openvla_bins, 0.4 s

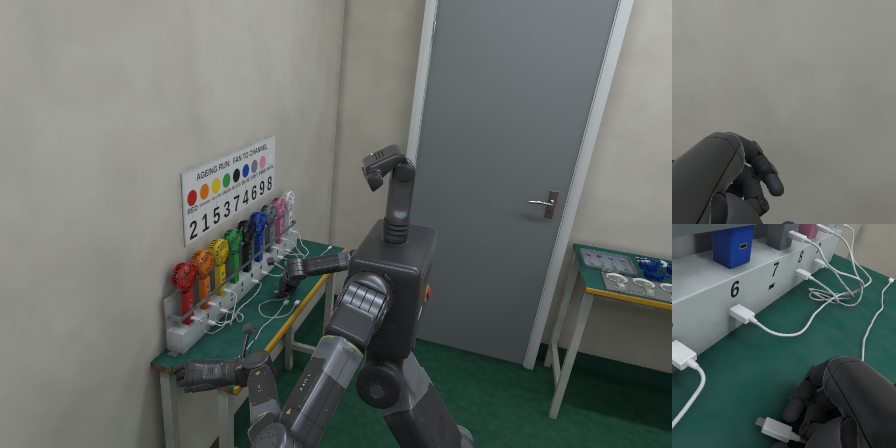R -230 281 1973, -43 82 39, 11 -37 92, 9, tips 17 30 107, 18 65 108, 7 43 74, -10 40 66, -22 39 60. L -380 385 1265, -58 38 73, 82 21 54, 12, tips 17 -28 107, 17 -66 108, 7 -43 74, -10 -41 66, -21 -39 59. Base. Camera 1023, 7 -92 -38

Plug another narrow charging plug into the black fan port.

128 128 128 128 128 128 2 128 132 128 129 122 128 128 128 128 128 128 128 128 128 128 128 128 128 128 128 128 32 128 128 128 128 128 128 128 128 128 128 128 128 128 128 128 128 128 128
